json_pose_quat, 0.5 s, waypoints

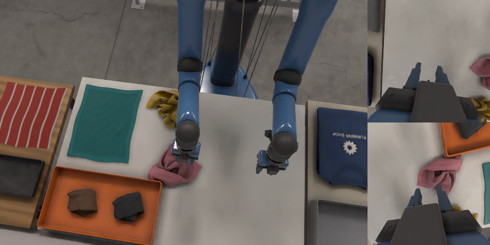R 644 -159 1014, 20 -1 -98, -4 -100 0, 40. L 642 144 1012, 21 1 -98, 3 -100 0, 40. Base. Camera 833 -124 2039, -31 -6 -95, -14 99 -1
{"right": {"position": [0.644, -0.159, 1.014], "rotation": [0.002, 0.994, -0.022, 0.103], "gripper": 0.040}, "left": {"position": [0.642, 0.144, 1.012], "rotation": [0.003, -0.994, -0.017, -0.105], "gripper": 0.040}, "base": [0.000, 0.000, 0.000]}

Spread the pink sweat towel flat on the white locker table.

{"right": {"position": [0.655, -0.269, 0.962], "rotation": [-0.022, 0.986, -0.126, 0.110]}, "left": {"position": [0.633, -0.044, 0.942], "rotation": [0.008, -0.990, -0.096, -0.104]}}
